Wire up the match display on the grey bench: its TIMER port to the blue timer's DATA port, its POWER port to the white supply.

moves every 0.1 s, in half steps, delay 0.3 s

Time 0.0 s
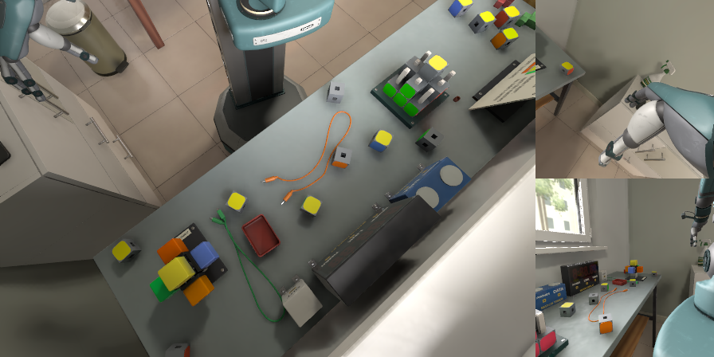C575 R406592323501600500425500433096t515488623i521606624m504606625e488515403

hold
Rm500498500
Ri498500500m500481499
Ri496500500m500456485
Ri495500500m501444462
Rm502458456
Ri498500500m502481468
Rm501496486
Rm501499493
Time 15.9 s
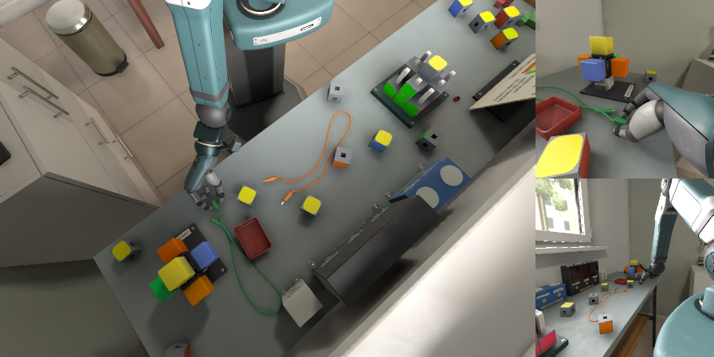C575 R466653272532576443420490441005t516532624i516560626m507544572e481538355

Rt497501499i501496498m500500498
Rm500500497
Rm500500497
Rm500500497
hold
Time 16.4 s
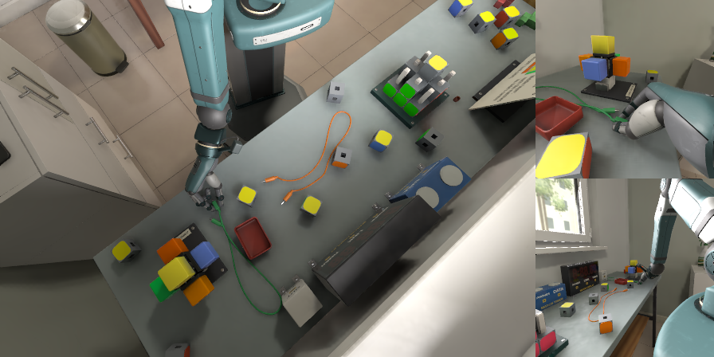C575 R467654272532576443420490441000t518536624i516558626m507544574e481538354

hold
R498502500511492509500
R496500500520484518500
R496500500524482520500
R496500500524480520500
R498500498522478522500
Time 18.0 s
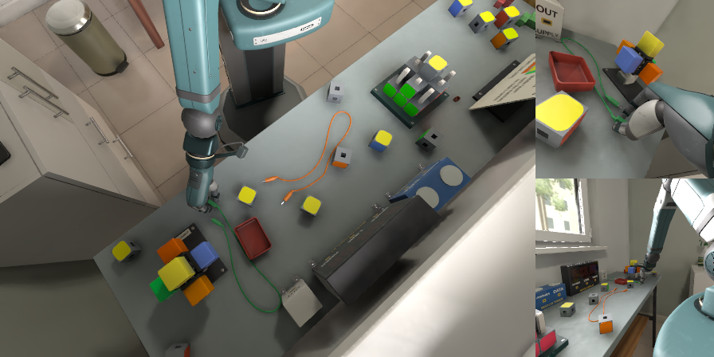C575 R465653272508599485459489409000t518536624i516558626m507544569e483534358

R498504500506472524500
R500506500504474524500
R500506502502474524500
R500506502500472526500
R500508502500472526500
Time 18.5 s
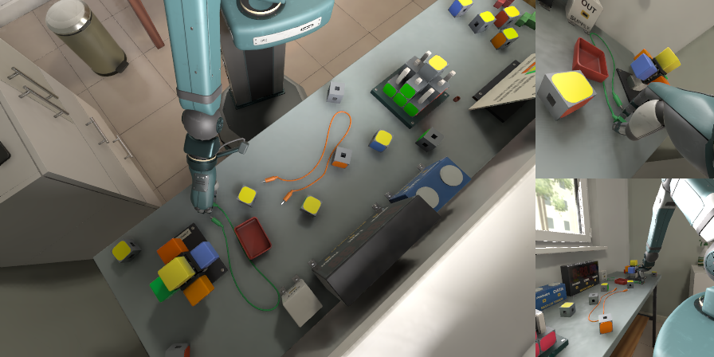C575 R464653273489599491486489402000t518536624i516558626m507544569e483534358

R498508500498474526500
R498508500496476526500
R498508502494476527500
R498508502494476529500
R498508502492478529500t501500500
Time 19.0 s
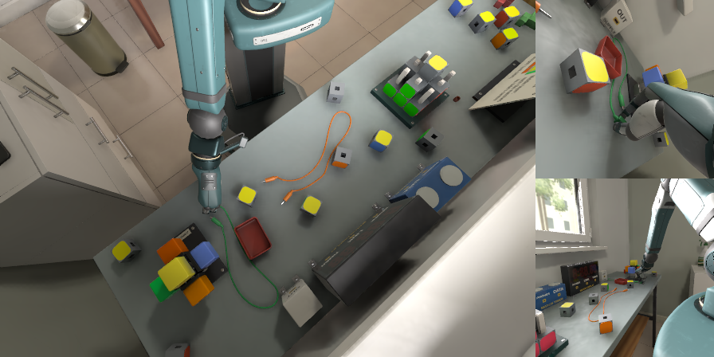C575 R463653273468594485513489401000t516537624i516558626m507544569e484534358

R498508500490480529500
R496508500488482529500
R496508500488482529500
R496510500486484529500
R496510498484486529500
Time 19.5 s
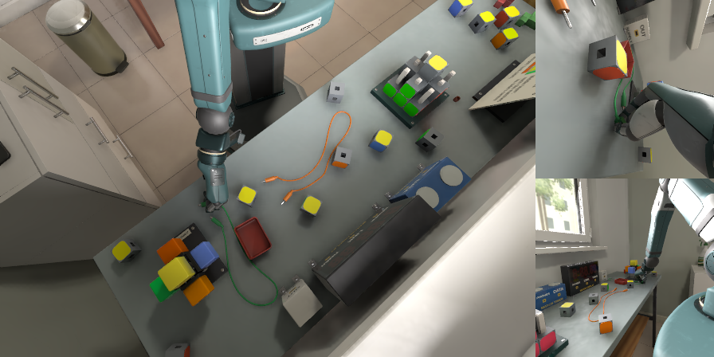C575 R462653273450581471536489407000t515536624i516558626m507544569e484535356

R496508498482486530500
R496508498484488527500
R498506498489494517500
hold
Rt503502500i500497499
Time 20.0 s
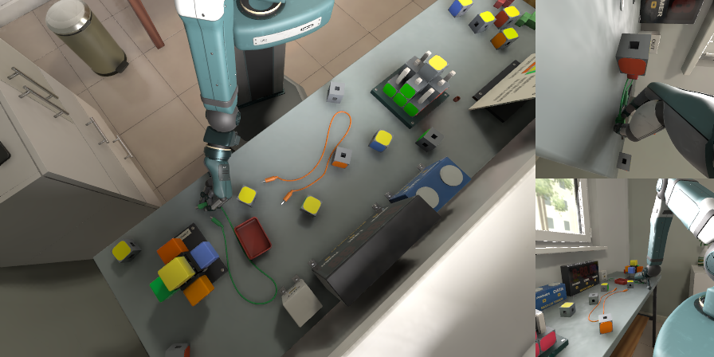C575 R460654272436560453552489415001t515535624i516558626m507544569e484540351

R500502498500500502500
hold
R502502498500500500500
R502498498t504505499i501495499
R502480498500498502500t505511497i502489497m500500499
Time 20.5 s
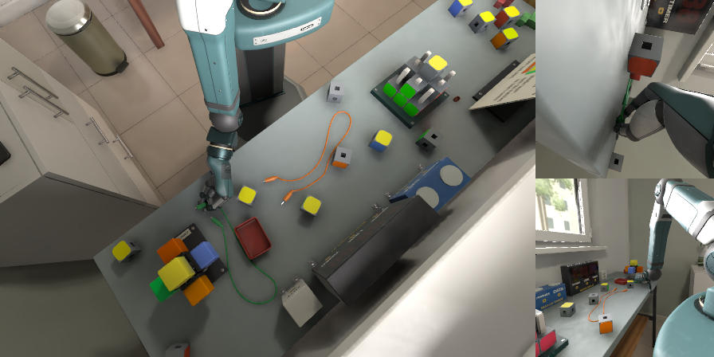C575 R459654272433553448555490417001t514535624i516558626m507544569e483543349

R506458496502496506500t505515495i503486495m500500497
R515442491505490514500t502509497i501491497
R523438484508486521500t501507497i500493497m500500497
R524444478508482525500t501507498m500500497
R526454478510482527500
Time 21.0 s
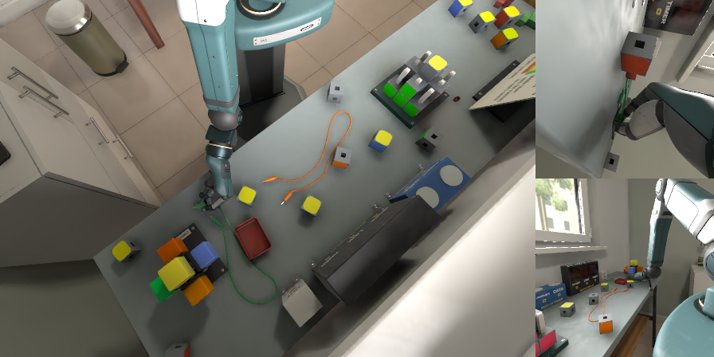C575 R460650271432552448557491418000t518536624i517557626m507544568e484539352

R528460478510480527500t501509497i501492497m500501498
R528464476508480529500t501508498i501493498
R528468476508480529500
R528472476508480527500t500509497i501491497
R528476476508480527500t500507498i501493498
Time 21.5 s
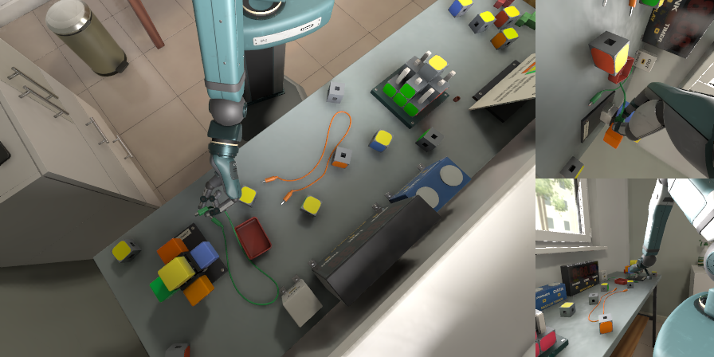C575 R466635266430540440569513429000t518536624i516557625m507545564e489531361

R530482475510480527500t501509497i502491497
R530486475510478527500t501510496i502489496
R530488475508478527500t501512496i502487495
R530492473508478527500t501514495i502486494
R530496473510478527500t502516494i503484494
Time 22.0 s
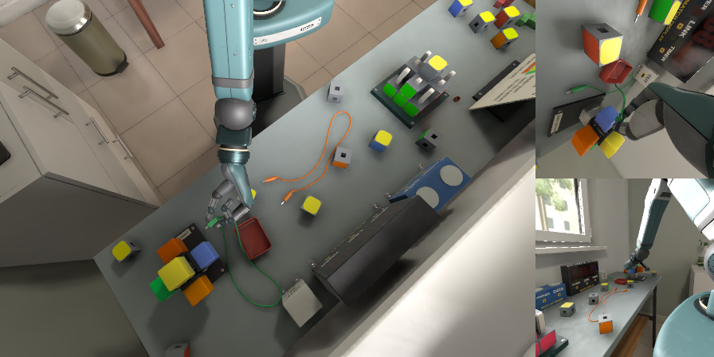C575 R474627258434527430574538445000t518536624i516557626m507545563e493529363

R530500473510478527500t502517494
R530502473508478525500
R532506471508478525500i502484493
R532510473510476527500
R532510475510476527500
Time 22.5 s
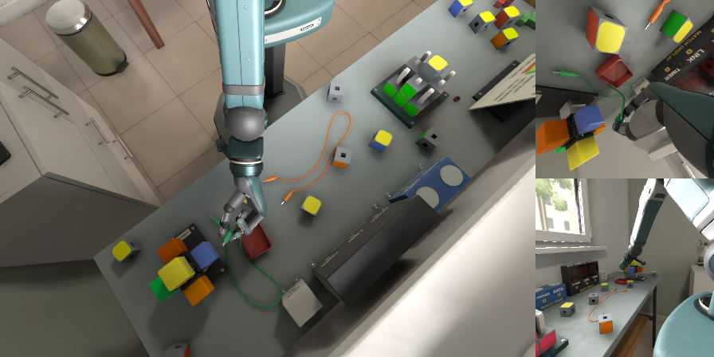C575 R482625251444517419570562465000t518537624i517556625m507545563e495530361

R532512479508476525500
R533514481508476523500
R533516483508476525500t501514495i501486495
R533516487506476526500t502512496i501488496
R533518491506476524500t501506498i500493498m500500499
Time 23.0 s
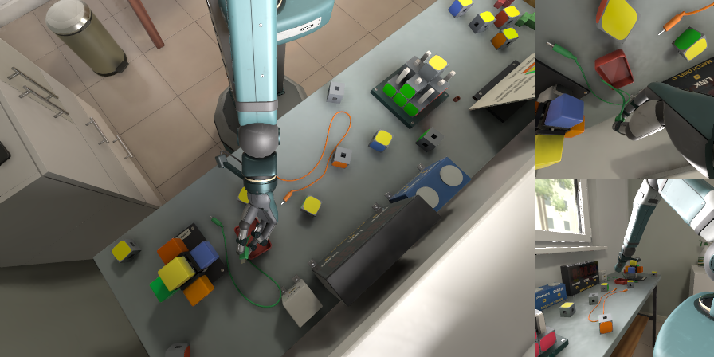C575 R492628243459512410557581485000t518537624i517556625m507545563e498534357

R534522495506474524500
R534524497506474526500
R536528499504474524500
R536530499504474524500
R538534495504474524500
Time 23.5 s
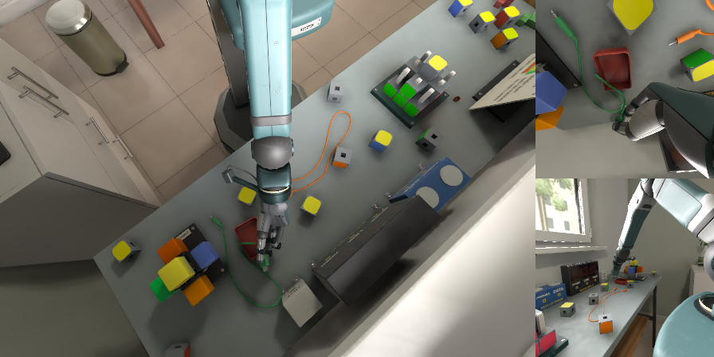C575 R501633240478510403537593502000t518536624i516557626m507545562e501538353

R539538491504476522500
R533538487503482514500
R523532486500490506500
R513518491
hold
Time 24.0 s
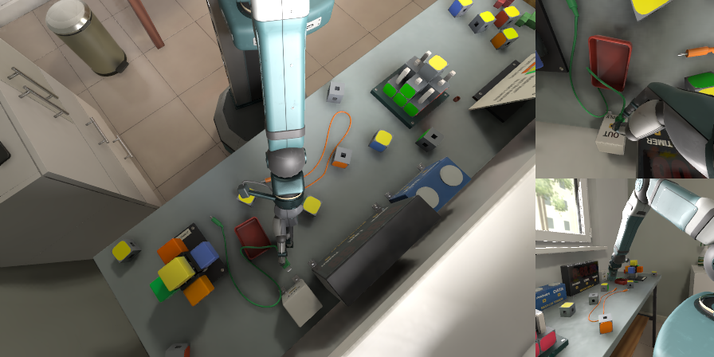C575 R512642238500512401514598512000t518536624i516557626m507545562e505543348

R500500500500500500500
hold
R498500498
R491502485502502500500t500505499i500495498m500500501
R481508469504504500500t500504499i501496499m500499502
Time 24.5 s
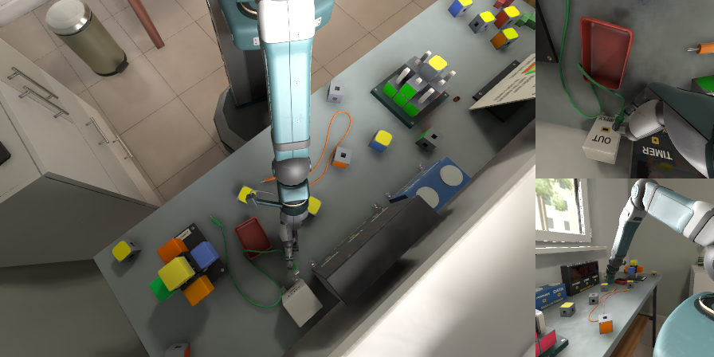C575 R515646236504512401510599513000t518536624i516557626m507545562e506547345

R479510466t500504499m500499503
R483508469500502500500i500497499m500499503
R491506483500502500500t499503499m500500503
R498502494
Rt500503499m500500502
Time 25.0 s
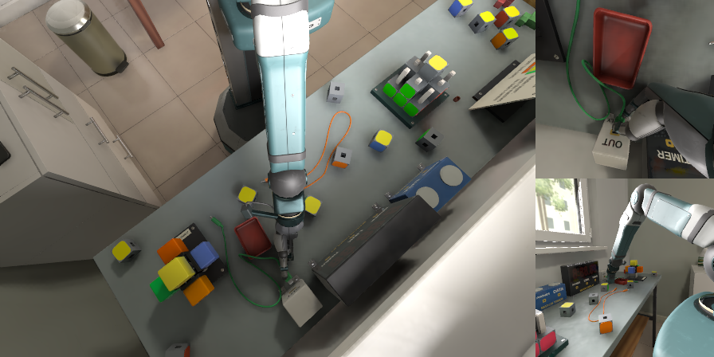C575 R512648230502514401510598514000t518535624i516557626m507544564e505550342

hold
hold
R502500498
R503500494
R505502494
R506500496
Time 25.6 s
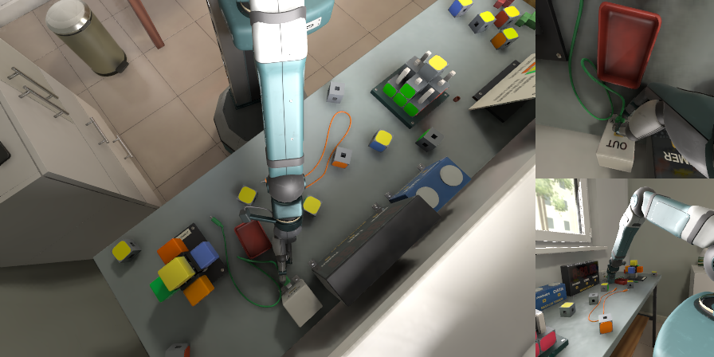C575 R511648229502514401510598514000t517535624i516557625m507544568e504552341

R504498496500498500500
R504500496
R502500498
R502498498
R502496496502500500500
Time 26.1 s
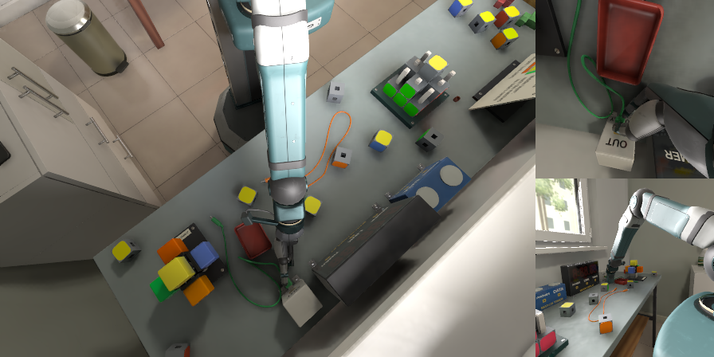C575 R512648227502514401510598514000t517535624i516557625m507544568e505553340

R502498496
R502498496
hold
R502498498
R502498498
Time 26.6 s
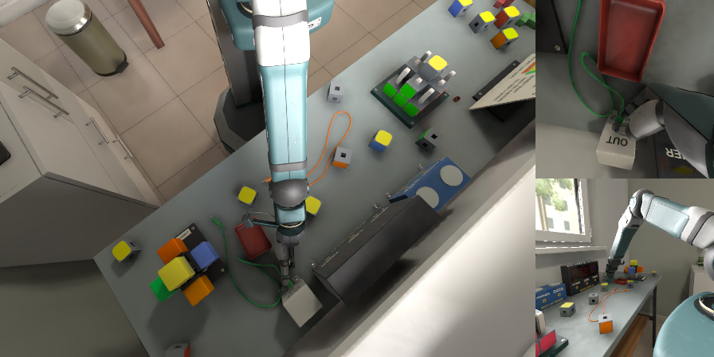C575 R513648226502515401510598515000t518535624i516557625m507544568e505553340

Rt500504499
R502500498t500505499i501495499
Rt500503499i501497499
Rt500504499i501496499
Rt500506498i501493498m500500499
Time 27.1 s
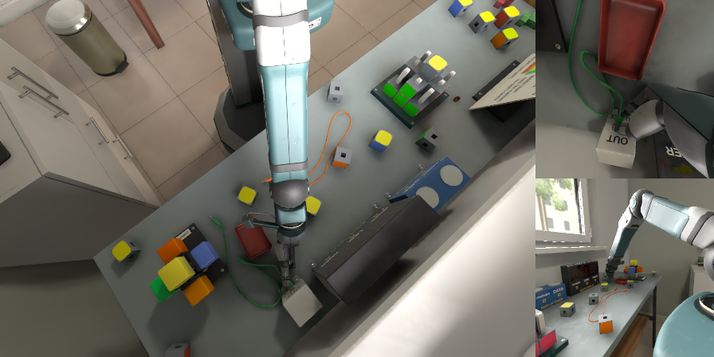C575 R513648226502515401510598515000t518535624i516557625m507544568e505553340

R500502500494500500500t500511496i501489496m500500498
R500502502490500499500t500509497i501490497m500500497
R502502502492500499500t500508498i501492497m500500497
R502500500
R502498498m500501498
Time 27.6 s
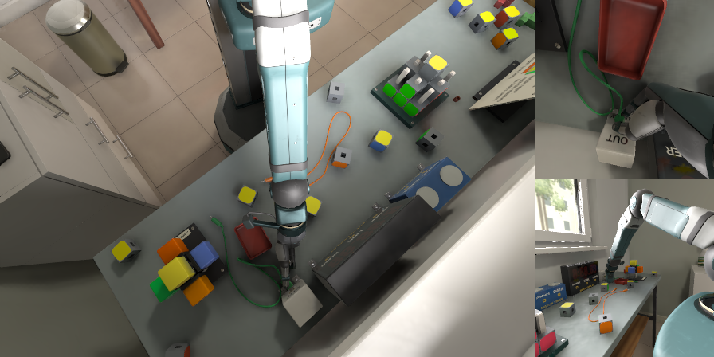C575 R513648226503513401510599514000t518536624i516557626m507544567e505553340

R502498494
R503498494t500510497i502489497
R506500496t500512496i502487496
R505498494t500514495i502485494
Rt500516494i503483493
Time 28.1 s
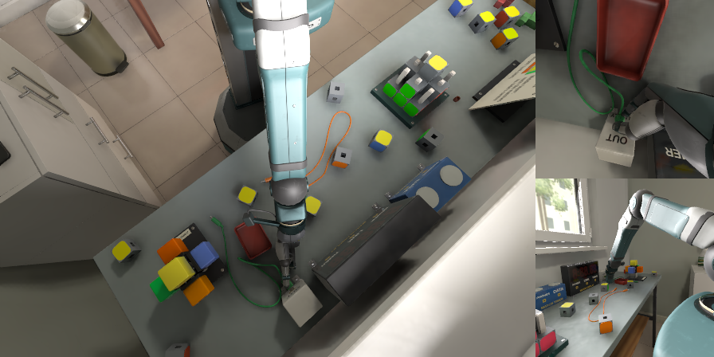C575 R513648226502510401511599510000t518537624i516557625m507545563e505554340

R503498494t500517493i503482492
Rt501518493i504481492
Rt500518493
hold
Rt501515494i496483492
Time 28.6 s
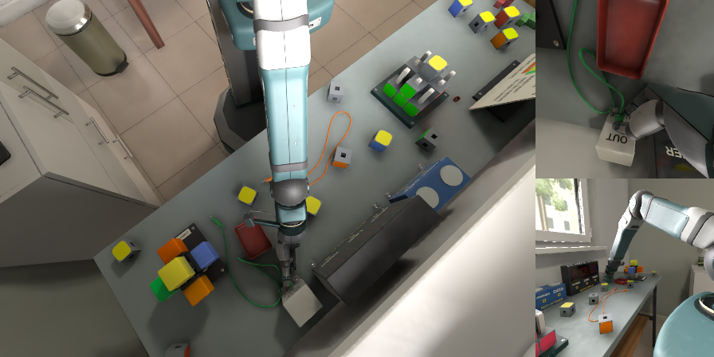C575 R514648225503510401511599510000t518537624i516557625m507545563e505554339

Rt502517493i495481491
Rt503518493i497480491
Ri502481492
Ri503482492
Rt503510497i502490497
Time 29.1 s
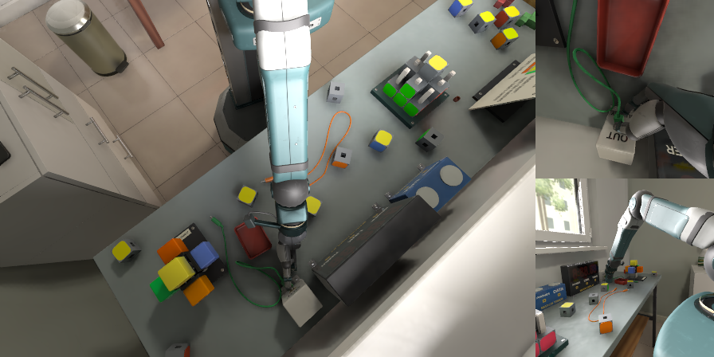C575 R514647225503510401511599510000t516537624i517556625m507545563e506554339

R504498500t500499500i500499500
Rt500498500i500502500
R502498500t500496500i500503499
Rt499494500i499506499m500500502
Rt499494500i499507499m499501504
R498500502i499505500m499499505
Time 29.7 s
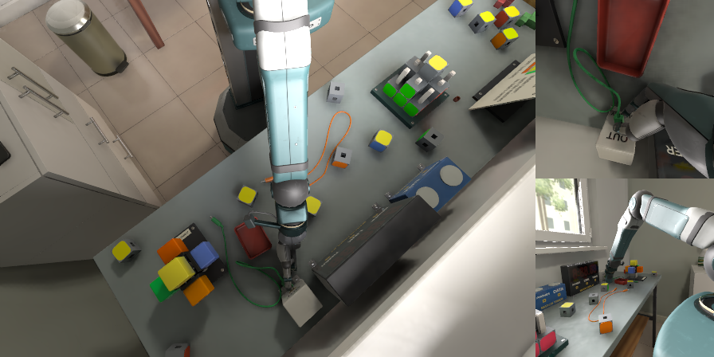C575 R514647225503510401511599510001t516535624i516558626m507545563e506554339

R492502505i500502501m499498508
R489502507
R489502507i500499500m500500505
R492500505500502500500t500500501m500500502
R496500502m500500502
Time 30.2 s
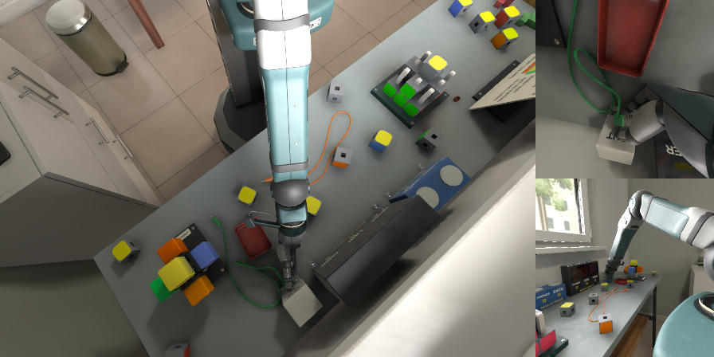C575 R513647225503510401511599510011t515529624i515566625m506544569e505554340

hold
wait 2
Rt500506500i500496501
hold
Rt500506500i501495500
Rt500506500i501492500
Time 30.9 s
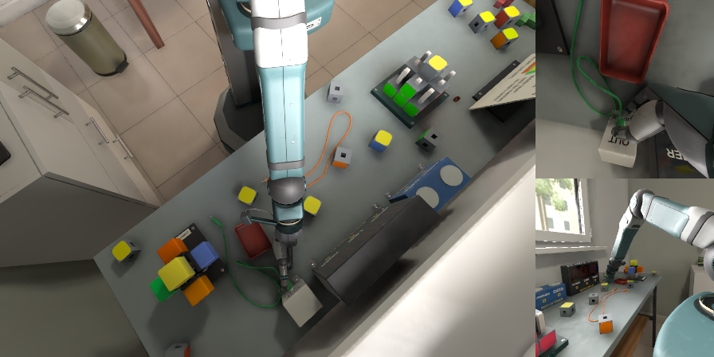C575 R512648226502510401511599510010t515529625i515565625m506543574e505553340

Rt500506500
Rt500501499i501493499
R500500500t501513495i502487494m500500499
Rt502525489i504476488m500500497
Rt504535482i506469482
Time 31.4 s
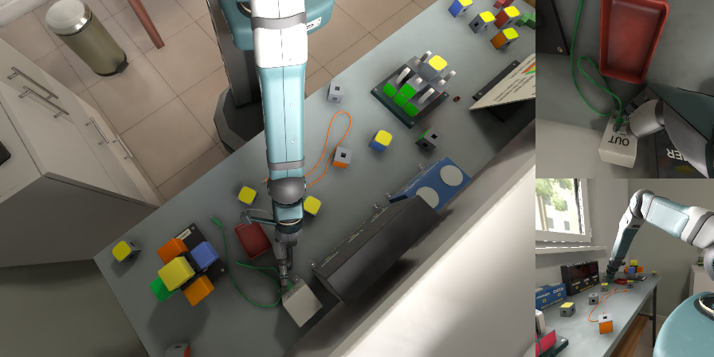C575 R512648226502510401511599510000t515536625i516558627m506543574e505553340

Rt505534483i506469483m500500497
Rt505533484m500500497
Rt505532484m500500497
R502500502m500500497
R504500504
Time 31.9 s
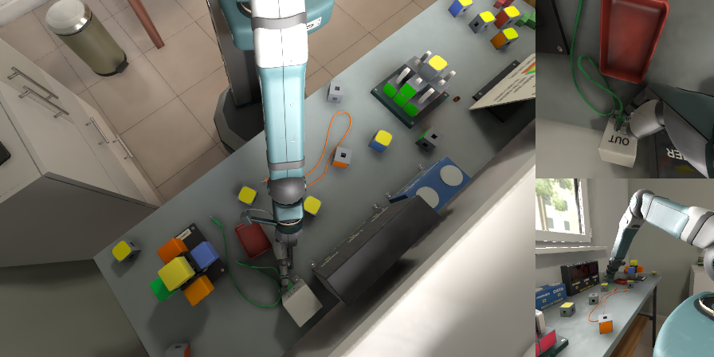C575 R512647226502510401511599510000t515537624i517556625m506543571e505553340

R504500504500498500500m500500497
R504498500
R506496496m500500497
R507496493
R509496491m500501498
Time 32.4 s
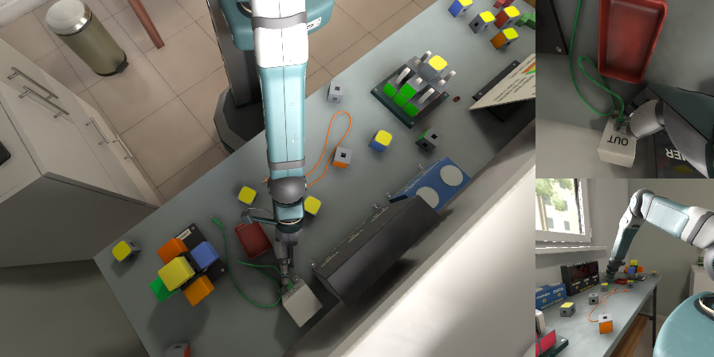C575 R512648227502510401511599510000t515537624i516556625m506544567e505553340

R509498489
R509498489
R509496487
R509496489
R511494489
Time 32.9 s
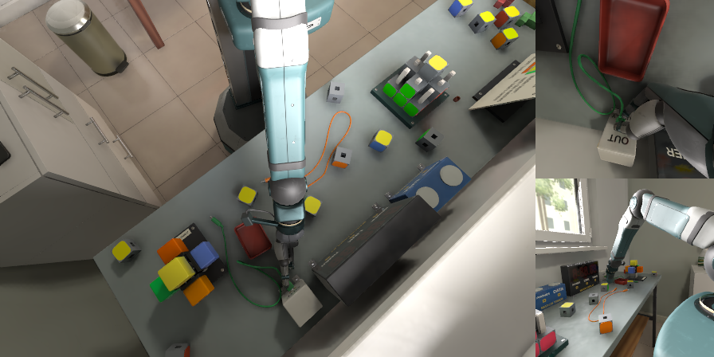C575 R513647226502510401511599510000t516538624i516556625m506544564e505554340

hold
R511494487498498500500
hold
hold
R505498494
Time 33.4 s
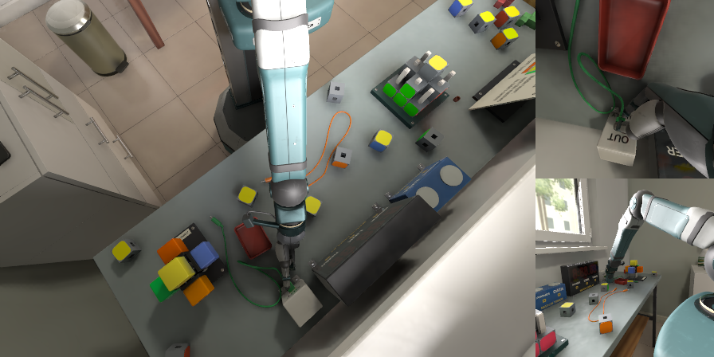C575 R513647225502511401511599511000t516538624i517556625m506545564e505554339

R502498498498500500500
R498498500
R498500502500500500500
hold
R500500502
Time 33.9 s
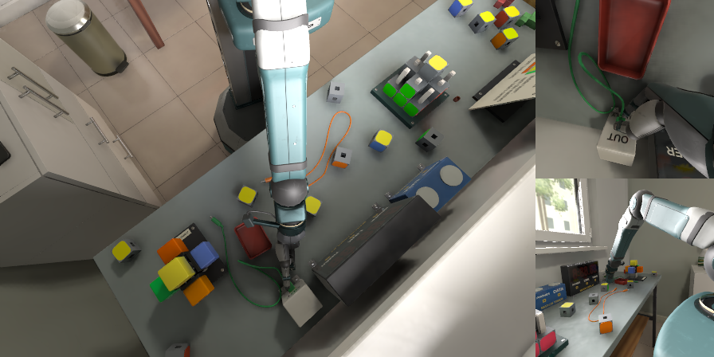C575 R513647225502510401511599510000t516538624i516557626m506545564e505554339

R498500502
hold
hold
R500500500t503524489i505475488m500500499
R502500500t501508497i501491497
Rt500499500i500501500m500500501
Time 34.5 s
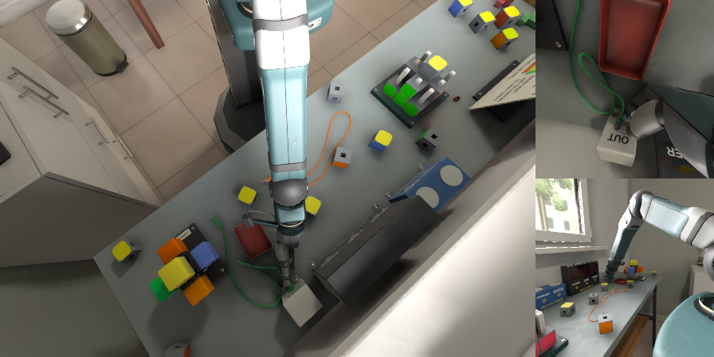C575 R513647225502510401510599510000t515538624i516557626m506545564e505554340

Rt500497500i500503500m500500501
R500498504t500496500i499505500
R503498508t500493500i499507499m500500502
R507496513500498500500m500497505
R510494521i500503500m500498505
